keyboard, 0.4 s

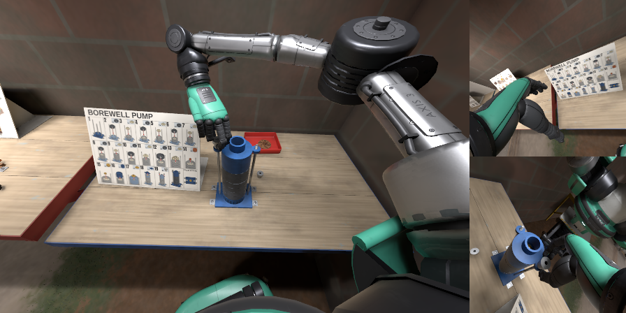R -37 275 328, 0 100 0, 52 0 -85, 30, tips 15 24 124, 24 69 125, 7 70 125, -10 41 66, -22 39 60. L -361 99 186, 0 100 0, 34 0 -94, 96, tips 15 12 123, 21 -106 124, 4 -106 125, -13 -107 122, -28 -104 102. Base. Head -20 40. Camera 1309, 3 72 69, 100 -4 0

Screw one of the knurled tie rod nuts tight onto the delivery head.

R> q5
